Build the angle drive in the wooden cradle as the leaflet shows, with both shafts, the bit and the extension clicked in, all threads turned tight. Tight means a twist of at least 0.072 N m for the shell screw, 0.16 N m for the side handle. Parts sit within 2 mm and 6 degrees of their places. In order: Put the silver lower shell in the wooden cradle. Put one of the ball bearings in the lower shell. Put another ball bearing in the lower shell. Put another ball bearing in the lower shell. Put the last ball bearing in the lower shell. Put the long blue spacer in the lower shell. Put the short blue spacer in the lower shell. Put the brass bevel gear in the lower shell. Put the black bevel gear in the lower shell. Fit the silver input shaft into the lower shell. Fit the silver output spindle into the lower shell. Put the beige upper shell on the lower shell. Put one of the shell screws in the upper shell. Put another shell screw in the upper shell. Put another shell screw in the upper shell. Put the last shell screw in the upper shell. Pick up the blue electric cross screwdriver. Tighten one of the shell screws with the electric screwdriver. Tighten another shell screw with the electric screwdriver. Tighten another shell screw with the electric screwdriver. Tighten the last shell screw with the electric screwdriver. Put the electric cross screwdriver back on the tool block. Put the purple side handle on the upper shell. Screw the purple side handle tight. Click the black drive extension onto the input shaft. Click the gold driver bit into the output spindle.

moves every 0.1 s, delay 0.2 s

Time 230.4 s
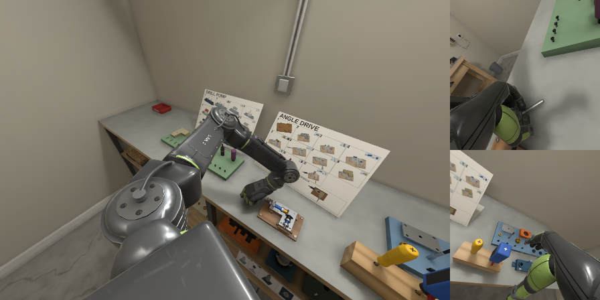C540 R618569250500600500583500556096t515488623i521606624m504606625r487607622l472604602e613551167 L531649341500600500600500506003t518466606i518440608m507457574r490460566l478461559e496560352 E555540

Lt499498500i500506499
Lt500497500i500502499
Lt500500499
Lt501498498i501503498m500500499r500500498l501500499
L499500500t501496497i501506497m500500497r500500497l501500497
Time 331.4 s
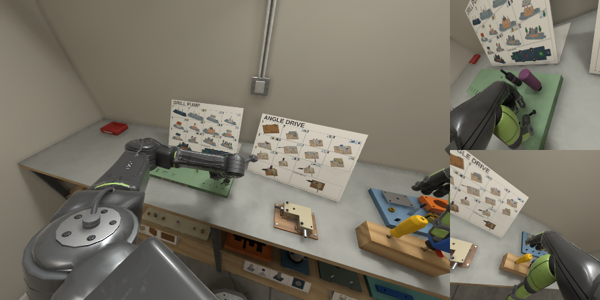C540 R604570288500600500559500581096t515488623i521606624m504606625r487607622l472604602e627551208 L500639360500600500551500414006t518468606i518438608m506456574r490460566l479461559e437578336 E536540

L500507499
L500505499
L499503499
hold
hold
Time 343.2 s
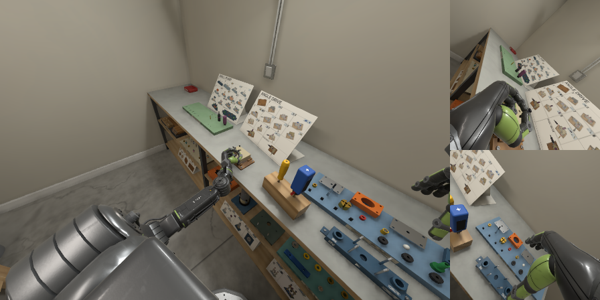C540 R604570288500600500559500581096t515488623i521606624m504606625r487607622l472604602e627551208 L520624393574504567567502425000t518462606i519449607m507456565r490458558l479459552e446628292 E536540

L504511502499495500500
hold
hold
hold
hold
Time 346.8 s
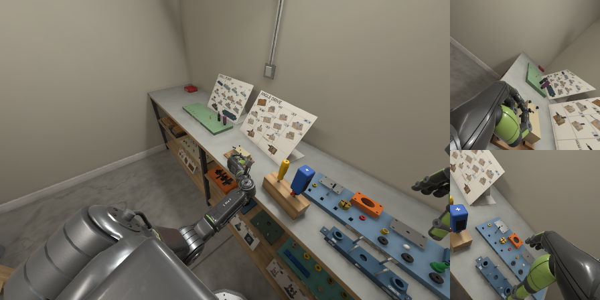C540 R604570288500600500559500581096t515488623i521606624m504606625r487607622l472604602e627551208 L523631397541517590591500458000t517462606i519448608m507456566r490458559l478460553e473629290 E536540

Ll501500499
Lr499500499
L499499499
hold
L499501499
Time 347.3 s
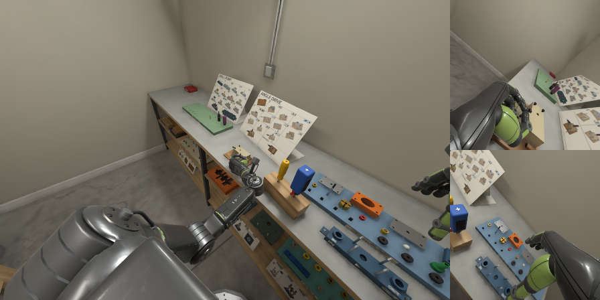C540 R604570288500600500559500581096t515488623i521606624m504606625r487607622l472604602e627551208 L522633397529521593595500470000t518462606i520449608m507456565r490458558l479459552e479627292 E536540

L499503499
L499504499
L498503499
hold
hold
L499499499
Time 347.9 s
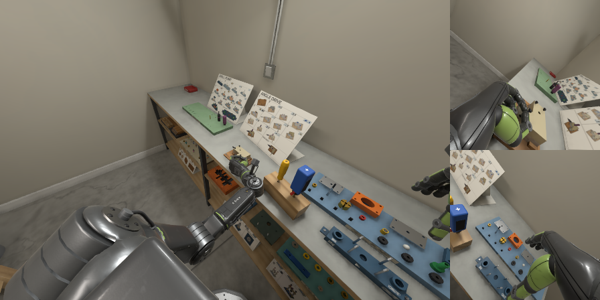C540 R604570288500600500559500581096t515488623i521606624m504606625r487607622l472604602e627551208 L522634397529521593595500470000t518462606i520449608m507456565r490458558l479459552e479627292 E536540

hold
hold
L499500498
L498500497
L498501496
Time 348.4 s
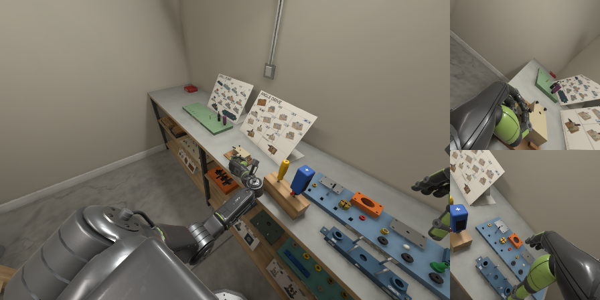C540 R604570288500600500559500581096t515488623i521606624m504606625r487607622l472604602e627551208 L522635396529521593595500470000t518462606i520449608m507456565r490458558l479459552e479627292 E536540

L498502497
hold
hold
hold
Lt500498499i500502499
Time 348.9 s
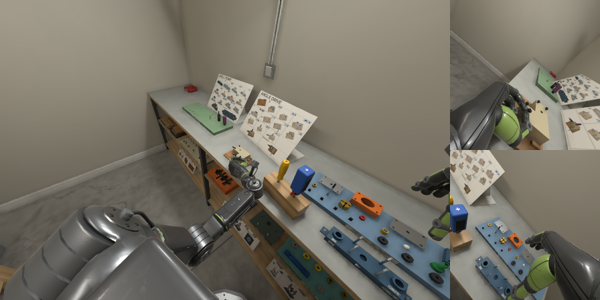C540 R604570288500600500559500581096t515488623i521606624m504606625r487607622l472604602e627551208 L522635395529521593595500470000t518462606i520449608m507456565r490458558l479459552e478627291 E536540

Lt500500499i500500501
Lt500502500i500498500
Lt500504500i500495500
Lt500509501i499489499m500500502r500500502l500500502
Lt500505500m500501505r500501505
Lm500500506r500500504l501503503
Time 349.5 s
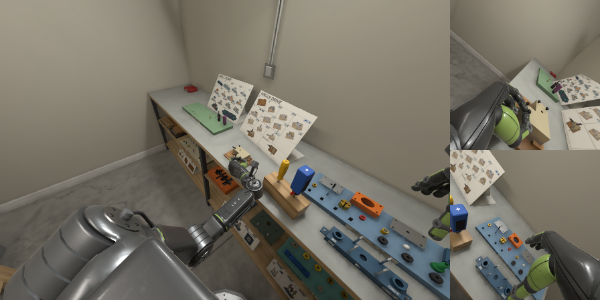C540 R604570288500600500559500581096t515488623i521606624m504606625r487607622l472604602e627551208 L522636395529521593595500470000t518464606i519446608m507456565r490458558l479459552e478627291 E536540

Li499498500m500500505r500499503l501502503
L499499499i499500500m499500504r500500502l501501503
Lr500500502
Ll500500502
Lr500501501
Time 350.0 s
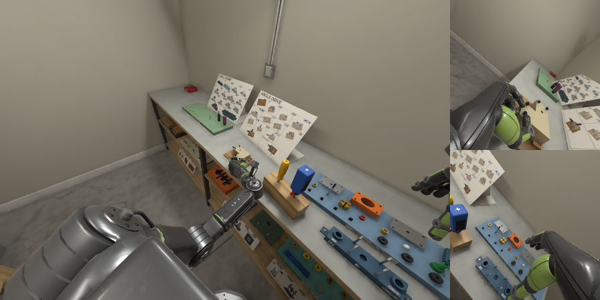C540 R604570288500600500559500581096t515488623i521606624m504606625r487607622l472604602e627551208 L522636395529521593595500470007t518469606i518437608m506457573r490458563l479461557e478627291 E536540

Lr500501501
L499497499l500500501
L498494498r500501501
L498491497
L497488496
L498489496
L498494497
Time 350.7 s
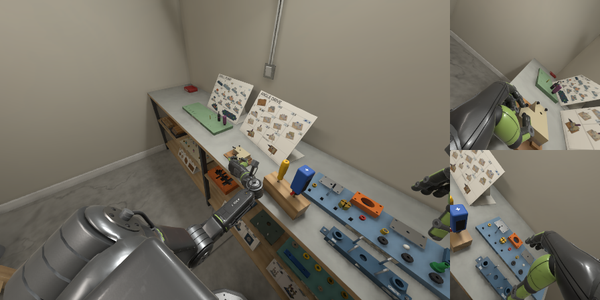C540 R604570288500600500559500581096t515488623i521606624m504606625r487607622l472604602e627551208 L522634395529521593595500470007t518469606i518437608m506457574r490460566l478461559e478628290 E536540

L499498499
hold
hold
hold
hold
Lt500503504i499496506m500500504r500500501
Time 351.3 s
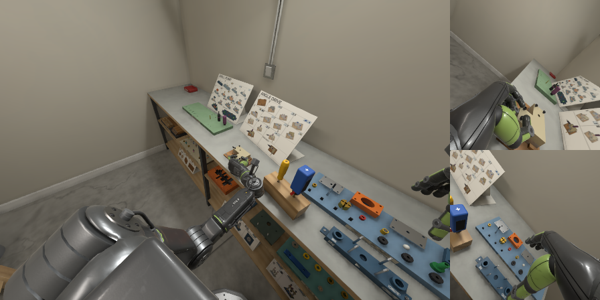C540 R604570288500600500559500581096t515488623i521606624m504606625r487607622l472604602e627551208 L521631394529521593595500470007t518469606i518437608m506457574r490460566l478461559e477628289 E536540

Lt500514514i497483515m499496521r500501514l501501504
Lt501529517i499469516m498475542r498489539l501499526
Lt499534512i502466508m499451543r497455552l497476546
Lt499526503i504481501m499444526r497440538l492441538
Lt497513499i504491499m500463508r500452514l493439513
Lt498506498i503496499m500482500r501475500l497465496
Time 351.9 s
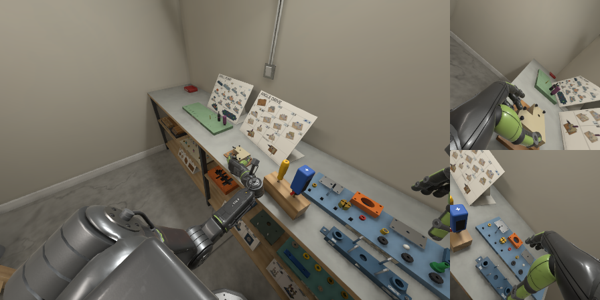C540 R604570288500600500559500581096t515488623i521606624m504606625r487607622l472604602e627551208 L521631394529521593595500470077t517503625i517399625m504421623r487433618l477449601e477628289 E536540

L493500503t499503499r500488498l496469490
Ll499474491
Ll498470487
Ll498470487
Ll498469485e485499514
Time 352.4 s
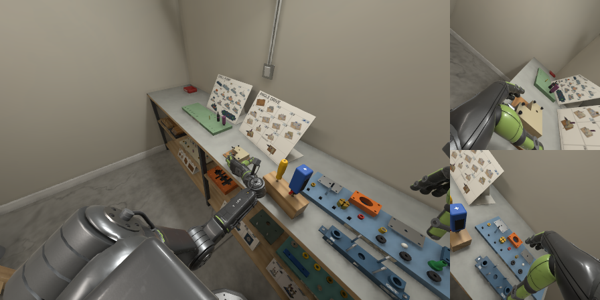C540 R603570288500600500559500581096t515488623i521606624m504606625r487607622l472604602e625551210 L523630393530522593595498470096t515512623i521394624m504394625r487393622l474416609e478628290 E536540

Ll497469484e476497524
L493500505l498491494e475494526
L499498500l499504504e481492524
Ll500509507e484490525
Ll500505504e486489525
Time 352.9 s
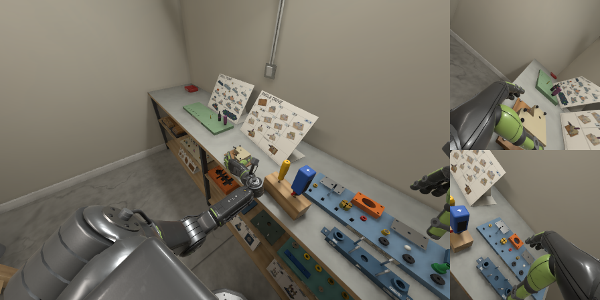C540 R604570288500600500559500581096t515488623i521606624m504606625r487607622l472604602e627551208 L521631394529521593596499471096t515512623i521394624m504394625r487393622l471387595e472627296 E536540

Ll501504503e487487525
L498499500500500500500e491488519
Le496493510
hold
hold
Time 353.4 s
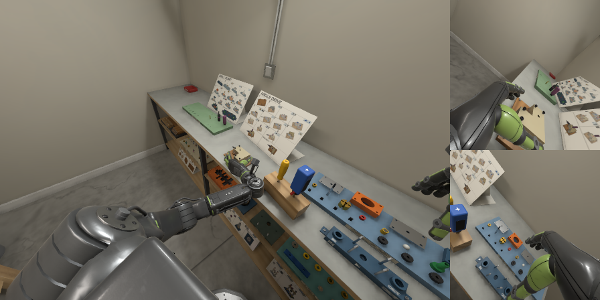C540 R604570288500600500559500581096t515488623i521606624m504606625r487607622l472604602e627551208 L521631393529521593596500470096t515512623i521394624m504394625r487393622l472395602e464620309 E536540

hold
hold
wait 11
L499498500t500498501i500502501m500502501r500501500l500501501
L501492499t500484501i500516501m500513500r500512500l500509505e504502497
L504485498499501500500i500512501e506504494
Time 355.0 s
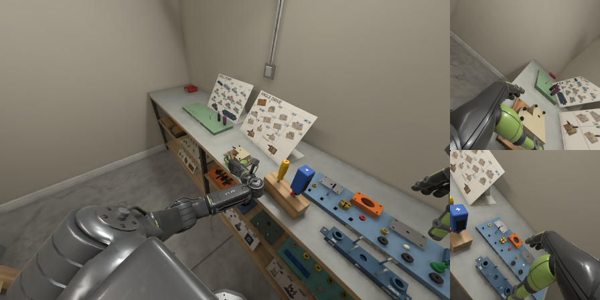C540 R604570288500600500559500581096t515488623i521606624m504606625r487607622l472604602e627551208 L521631393529521593595500470096t515512623i521394624m504394625r487393622l472395602e464620309 E536540

L510475494497505501500t500489501i500511500m500511500r500511500l501508504
L515466492494509502500t500496500m500505500
L522456489491516504500t499489500i500517500m500515501r500514500l500511503
L527451486488523507500t500498498i500503500m500505500r500506500l500506502e493488516
L530451484489529511500t500502499i500496500m500498500r500499500l500499500e492483522
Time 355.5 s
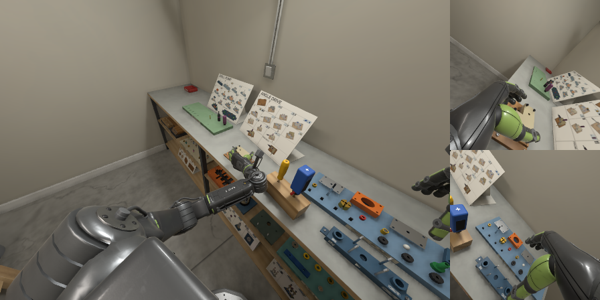C540 R604570288500600500559500581096t515488623i521606624m504606625r487607622l472604602e627551208 L527619391537528588592500461070t515495626i521411626m504409625r487408622l473406608e465621308 E536540

L530455483491532514500l500496499e493480525
L529460483494532517500e494478526
L528464483497532520500e496475526
L527469482500532521500e499472525
L527471481503531522500e502471524
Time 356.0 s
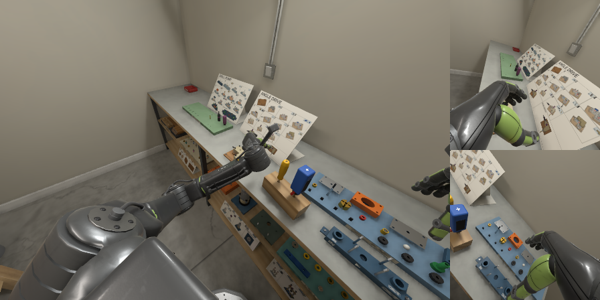C540 R604570288500600500559500581096t515488623i521606624m504606625r487607622l472604602e627551208 L544596381565554553558510419069t515495625i521411626m504411626r487410622l472409608e461612319 E536540

L526475480505529523500e507470522
L527477478507528524500e512469520
L526481476509526525500e516469518
L527483475511525526500
L527486473512523527500
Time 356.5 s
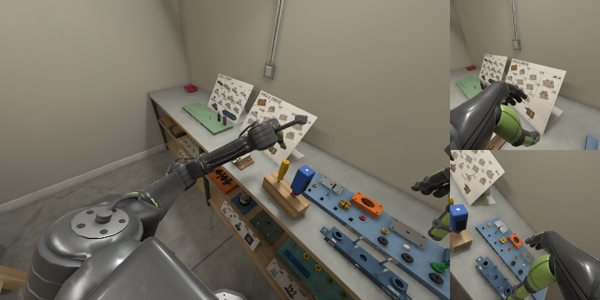C540 R604570288500600500559500581096t515488623i521606624m504606625r487607622l472604602e627551208 L559584369557578525500531405070t515495625i521411626m504410626r487410622l472409608e464597331 E536540

L527487471513521527500
L527490468514520528500e534466505
L526492467515518529500e536462502
L525495464516515529500e541463496
L526498460516513530500
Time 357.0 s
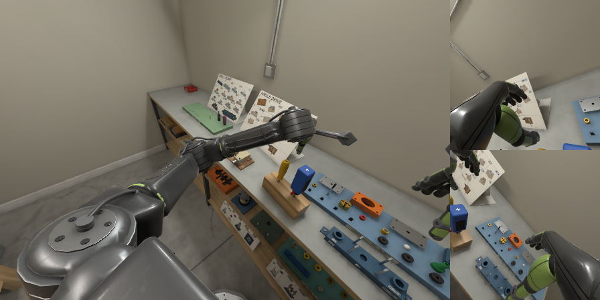C540 R604570288500600500559500581096t515488623i521606624m504606625r487607622l472604602e626551208 L572579354522593530446537425070t515495625i521411626m504410626r487410622l472409608e479580337 E536540

L525503457517511531500
L523507452517510531500
L515514447516507531500e550480467
L507521445515504529500e545474465
L495525459511502520500e528477476
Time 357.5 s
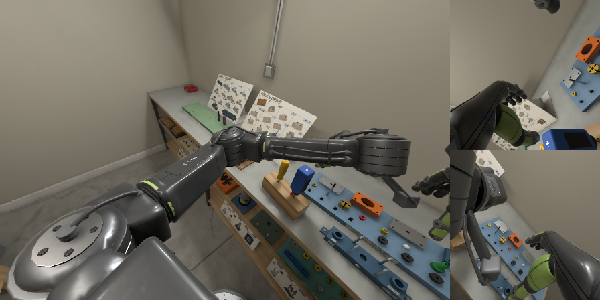C540 R604571288500600500559500581096t515488623i521606624m504606625r487607622l472604602e626551208 L584582329476576560415513450070t515495625i521411626m504410626r487410622l472409608e509562325 E536540

L485526478506500512500e509492491
L483521494502500505500e500503500
L488515503
L493507504
hold
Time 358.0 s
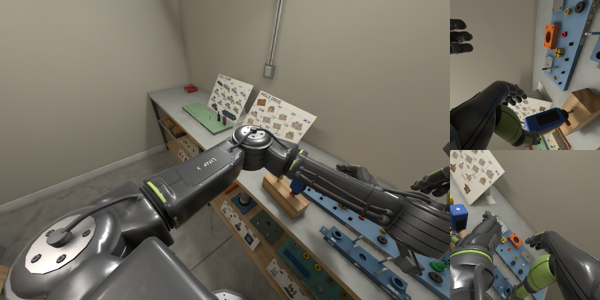C540 R603570288500600500559500581096t515488623i521606624m504606625r487607622l472604602e626551209 L579593318462561569412500452070t515495625i521411626m504410626r487410622l472409608e515557319 E536540

L500499499500500500500
L500498499
hold
hold
hold
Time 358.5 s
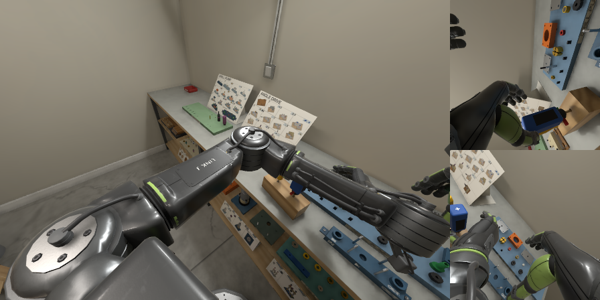C540 R604570288500600500559500581096t515488623i521606624m504606625r487607622l472604602e626551208 L579594319462562569412500452070t515495625i521411626m504410626r487410622l472409608e514558320 E536540

L497499501
hold
hold
hold
L496501503
L493505507
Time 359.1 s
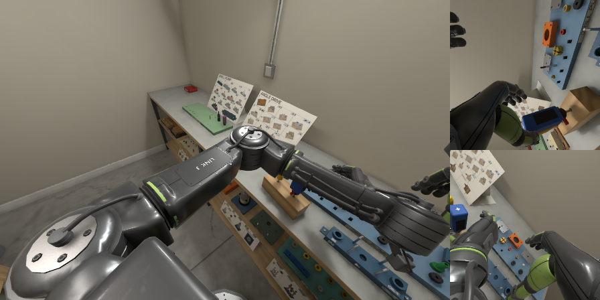C540 R604570288500600500559500581096t515488623i521606624m504606625r487607622l472604602e626551208 L578594319462562569412500452070t515495625i521411626m504410626r487410622l472409608e514558321 E536540

L490509511501501499500
L488512514502501499500
L488512515
L489512515
L491511513500501500500
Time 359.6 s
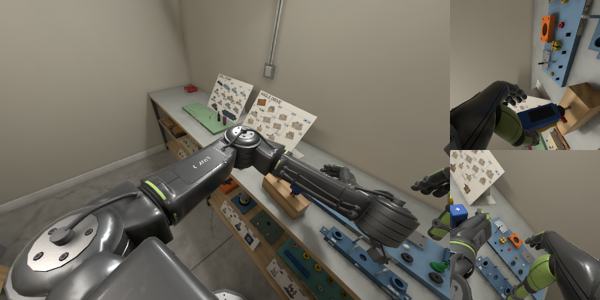C540 R604570288500600500559500581096t515488623i521606624m504606625r487607622l472604602e626551208 L574599325463561570412501453070t515495625i521411626m504410626r487410622l472409608e509560325 E536540

L492509511
L493507509
L494506507
L496503504
hold
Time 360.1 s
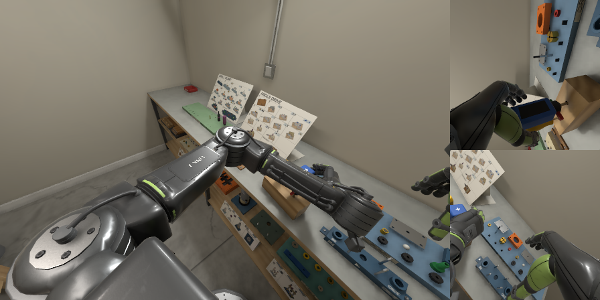C540 R604570288500600500559500581096t515488623i521606624m504606625r487607622l472604602e626551208 L571604331464561571411501454070t515495625i521411626m504410626r487410622l472409608e504563328 E536540

hold
Lt500495500i500503500m500505500r500504500l500506501
Ll500507501
Lm500505500r500504500l500506500
Lt500496500i500503500m500505500r500505500l500504500
Lt500496500m500505500r500505500l500504500
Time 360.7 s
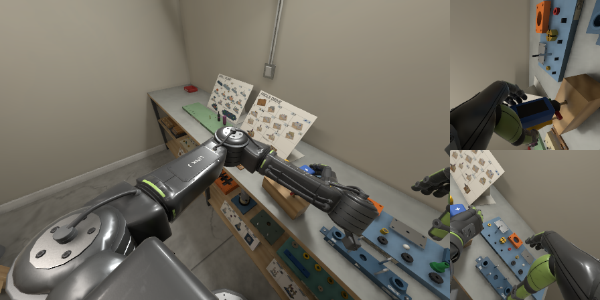C540 R604570288500600500559500581096t515488623i521606624m504606625r487607622l472604602e626551208 L571605332464561571411501454062t515491625i521413626m504415626r487414622l472415609e504563329 E536540

Lt500496500i500503500m500505500r500505500l500505500
Lt500496500i500503500m500506500r500505500l500504500
Lt500496500i500504500m500506500r500505500l500504500
Lt500496500i500504500m500506500r500505500l500505500
Lt500496500i500505500m500506500r500506500l500505500
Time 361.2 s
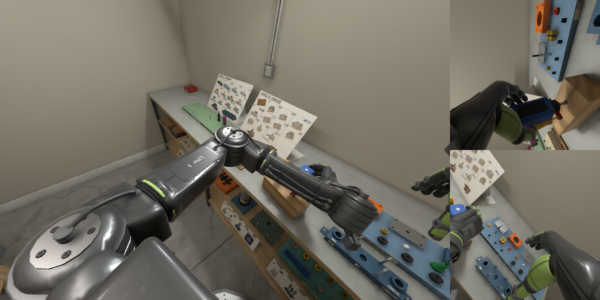C540 R604570288500600500559500581096t515488623i521606624m504606625r487607622l472604602e626551208 L571605332464561571411501454050t515486625i521418626m504423626r487421622l472422609e504563329 E536540

Lt500496500i500506500m500501500r500506500l500505500
Lt500496500i500506500r500506500l500505500
Lt500500499i500507499m500499499r500503500l500505500
Li500507499r500501499l501500500
Lt500498500i500502500m500501500r500502499l501501500
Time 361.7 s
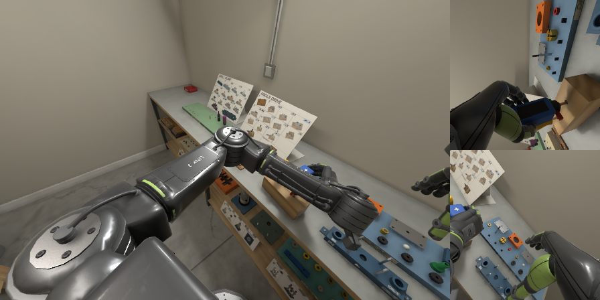C540 R604570288500600500559500581096t515488623i521606624m504606625r487607622l472604602e626551208 L571605331464561571411501454040t515482625i521426626m504426626r487429622l472429609e503563329 E536540

L498499500t501481497i500507499m500505499r501503499
Lt503467491i500515496m500509497r501504499
Lt504459484i499522493m500511496r501506499l500503500
Lt504460485
Li499523493m500512497
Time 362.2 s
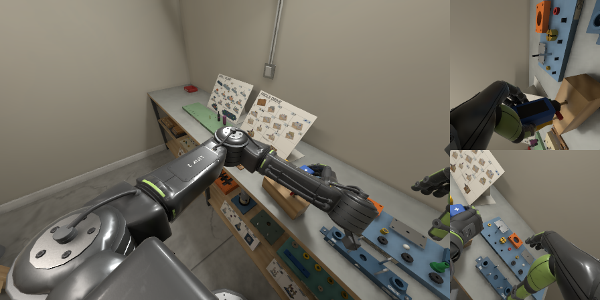C540 R604570288500600500559500581096t515488623i521606624m504606625r487607622l472604602e626551208 L571605332464561571411501454036t515480624i521428626m504428625r488429622l473429609e503563329 E536540

Ll501504499
L499499500501500499500r500507498
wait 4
L499499499
hold
hold
hold
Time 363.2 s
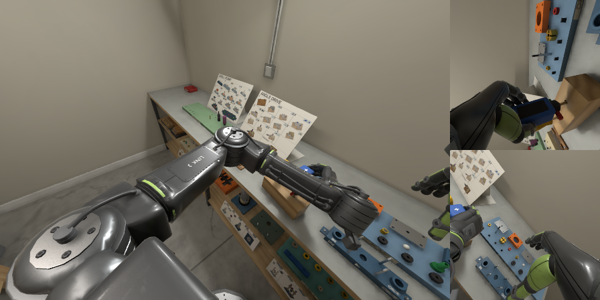C540 R604570288500600500559500581096t515488623i521606624m504606625r487607622l472604602e626551208 L571605331463561571411501454036t515480624i521429625m504429625r487430622l472430609e504563329 E536540

L499495500
L499490500t503460484i500522493m501511496r501506499
L499484500
L498481499
L498481498e500488501
L499481499
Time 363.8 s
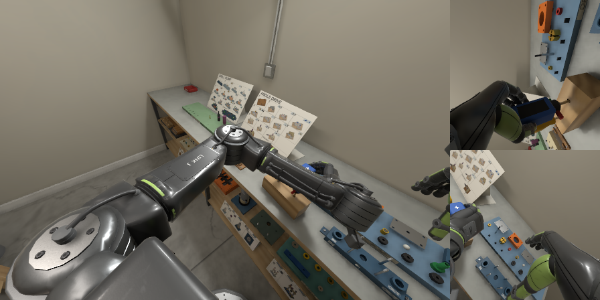C540 R604570288500600500559500581096t515488623i521606624m504606625r487607622l472604602e626551208 L571601331464561571411501454035t517479624i522429626m504429625r488430622l473431609e503562329 E536540

L499478499
L499473500500500498500t500460484
L498468505500500495500
L497463514500500490500
L494465531500501481500
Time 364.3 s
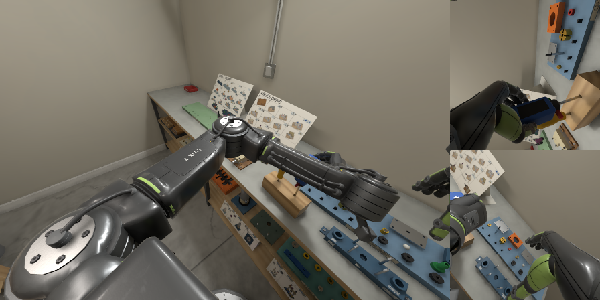C540 R604570288500600500559500581096t515488623i521606624m504606625r487607622l472604602e626551208 L571590332465561571411502454035t517479624i522429626m504429625r488430622l473431609e503556329 E536540

L489473547500503473500e448500526
L482486556501507471500e431510528
Re500499499 L475494557503510474500e422517522
L467502552505513482500t499460484e418516514
L462509547506515490500e421516504
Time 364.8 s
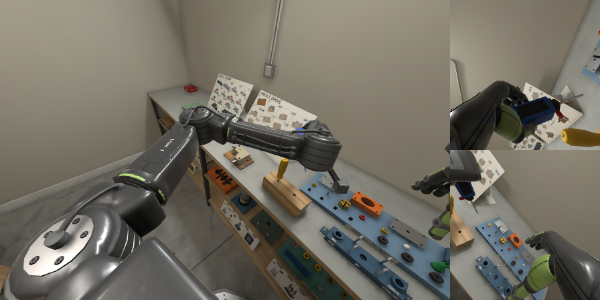C540 R604570288500600500559500581096t515488623i521606624m504606625r487607622l472604602e626551208 L567577353497569572416538460035t517479624i521429625m504429625r488430622l473432609e482554340 E536540

L459511545507515498500e426508497
L460512544507513504500e439501492
L461511545505510510500e453495491
L463505546504508513500e468485493
Re500504502 L465504548503506516500e480480494
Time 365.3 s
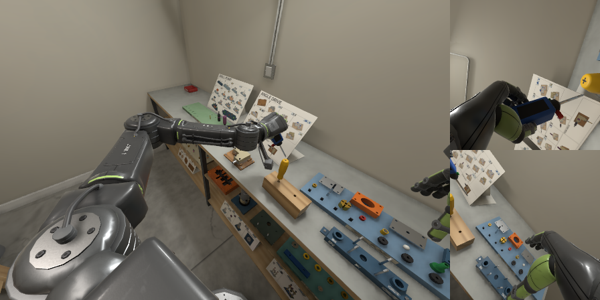C540 R604571288500600500559500581096t515488623i521606624m504606625r487607622l472604602e627552207 L549583379521561576413547486035t517480624i521429625m504429625r488430622l473432609e443560341 E536540

L467500549503503518500e493476497
L471500548502501518500e504474500
L473502545501499518500
L478502538500497516500t498460484l501502500
L483504530500496514500
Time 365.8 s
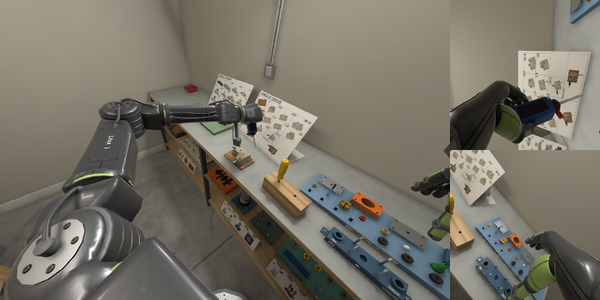C540 R604571288500600500559500581096t515488623i521606624m504606625r487607622l472604602e627552208 L531585406506562578402518494035t517479624i521429625m504429625r488430622l473432609e434549339 E536540

L489507518500497509500
L494508509500498505500
L497505502
hold
hold
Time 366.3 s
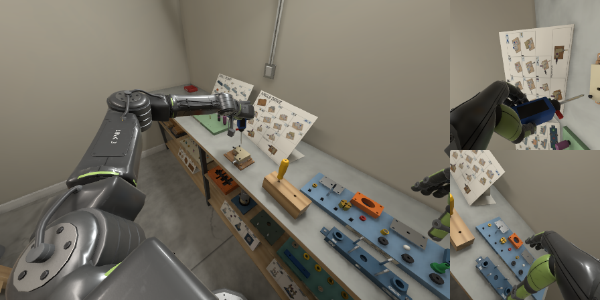C540 R604570287500600500559500581096t515488623i521606624m504606625r487607622l472604602e627552207 L524589418491562578401500489035t516480624i521429625m504429625r488430622l473431609e440544340 E536540

L500498498
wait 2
L501498497
hold
L501497497
hold
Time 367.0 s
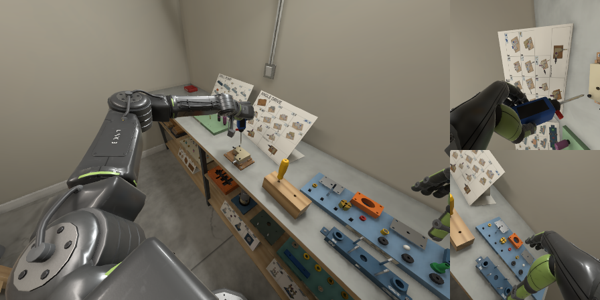C540 R604570287500600500559500581096t515488623i521606624m504606625r487607622l472604602e627552207 L524590418491562578401500489035t516480624i521429625m504429625r488430622l473431609e440544340 E536540

hold
hold
L501499499501500502500
L502501499501500503500
L502502499500500504500
L502502499500500504500
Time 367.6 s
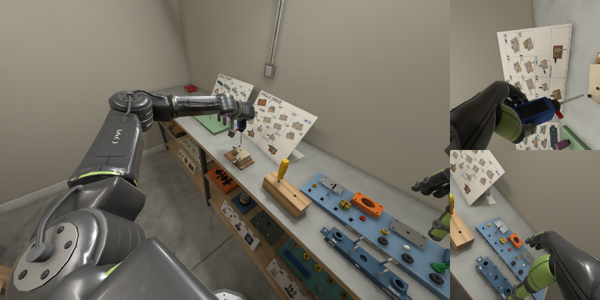C540 R604570287500600500559500581096t515488623i521606624m504606625r487607622l472604602e627552208 L525590418490561578401498489035t516479624i521429625m504429625r488430622l473431609e441544340 E536540

hold
Lt497460484
hold
hold
hold
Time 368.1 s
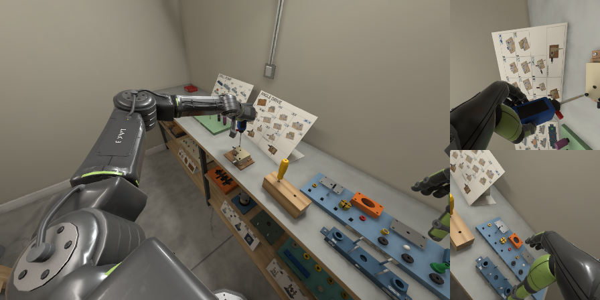C540 R604570287500600500559500581096t515488623i521606624m504606625r487607622l472604602e627552207 L525591418488561578401494489035t515480624i521429625m504429625r488430622l473431609e443543340 E536540

hold
L500498499
L501499500
hold
hold
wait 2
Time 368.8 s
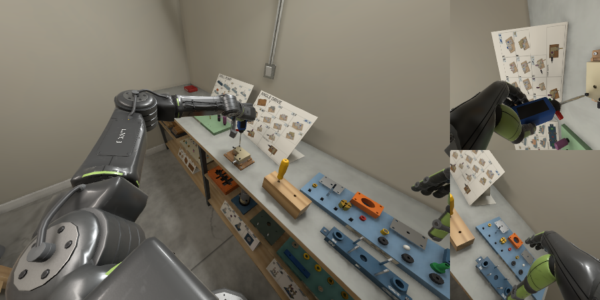C540 R604570287500600500559500581096t515488623i521606624m504606625r487607622l472604602e627552207 L525592419488561578401494489036t515480624i521429625m504429625r488430622l473431609e444544340 E536540

hold
L499497498
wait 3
L500499498
L501500498
L501502498t499460484m501511496
L500502498
L500503498
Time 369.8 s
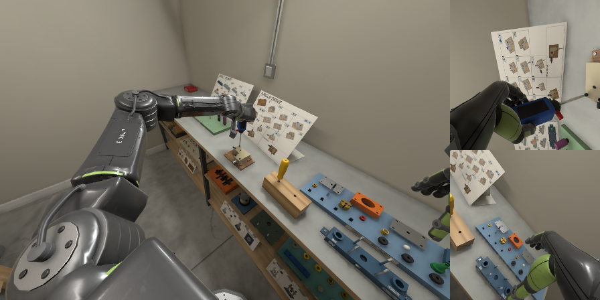C540 R604570287500600500559500581096t515488623i521606624m504606625r487607622l472604602e627552207 L525592419488561578401494489036t515480624i521429625m504429625r488430622l473431609e444544341 E536540

L500504498
L499506498
L499507499
L498508499
Lt502459485m500510497l501502500
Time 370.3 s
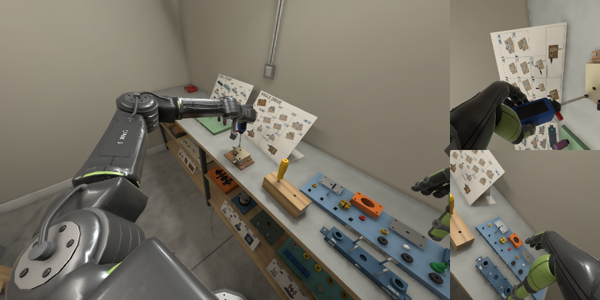C540 R604570288500600500559500581096t515488623i521606624m504606625r487607622l472604602e627552208 L526593419488560579401495489036t513480624i521430625m505429625r488430622l473430609e444545341 E536540

hold
L497507500
hold
hold
L497507499
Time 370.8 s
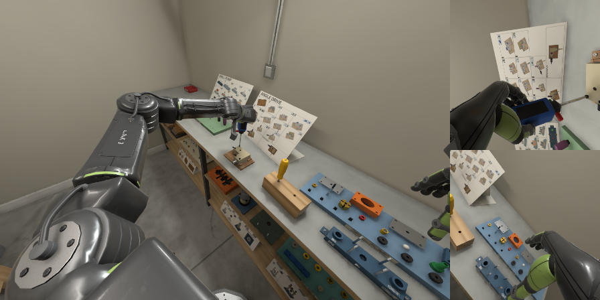C540 R604571288500600500559500581096t515488623i521606624m504606625r487607622l472604602e627552208 L526593419488560579401495489036t513480624i521430625m504429625r487429622l473429609e444545342 E536540

Lt504459485i499520494
hold
L497507499
hold
hold
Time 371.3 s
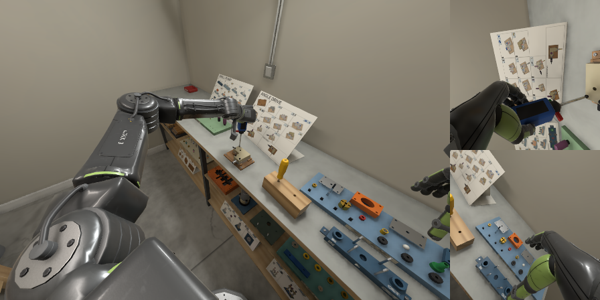C540 R604571288500600500559500581096t515488623i521606624m504606625r487607622l472604602e627552208 L526593419488560579401495489036t513480624i521430625m504429625r487429622l473430609e444545342 E536540

hold
L497507499
hold
Lt505459485r500506498
hold
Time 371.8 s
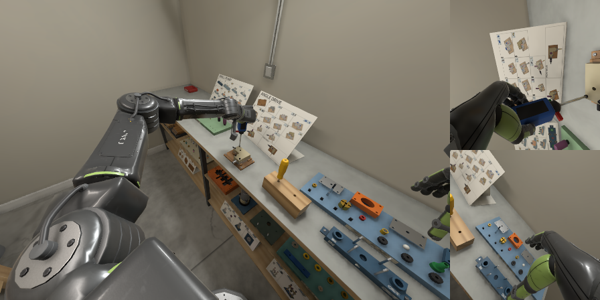C540 R604571288500600500559500581096t515488623i521606624m504606625r487607622l472604602e627552208 L526594419488560579401495489036t513480624i521430625m504429625r487429622l473430609e444545342 E536540

L498507500
Le503499500
hold
L497507499
hold
